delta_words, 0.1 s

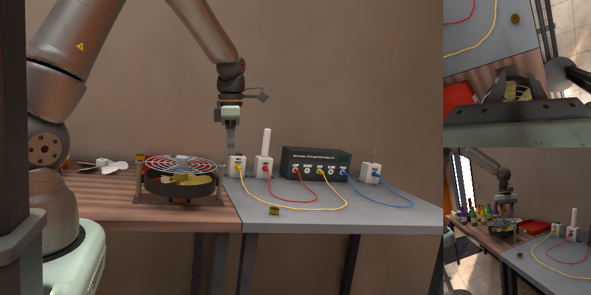R 41 157 830, 10 99 -1, -5 0 -100, 42. Base. Camera 1130, 2 18 98, 100 -9 0

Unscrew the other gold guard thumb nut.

R left 56 down 1 away 2 cw 20 tipleft 2 B500500500
